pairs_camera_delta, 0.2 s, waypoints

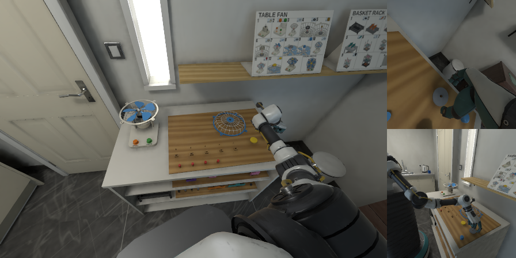R 468 17 847, 0 67 74, 93 -27 25, 65, tips 15 7 124, 24 87 126, 7 87 125, -10 40 66, -21 39 59. Base. Head -26 47. Camera 705, 0 -67 -74

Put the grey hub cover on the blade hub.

position x=-4 y=+9 z=+15 rotation rx=+0.0 ry=+0.1 rz=-0.1 thumb thumb_x=+0 thumb_y=+0 thumb_z=+0 index index_x=+0 index_y=+0 index_z=+0 middle middle_x=+0 middle_y=+0 middle_z=+0 ring ring_x=+0 ring_y=+0 ring_z=+0 little little_x=+0 little_y=+0 little_z=+0 | base forward=+0 left=+0 turn_left=+0.0
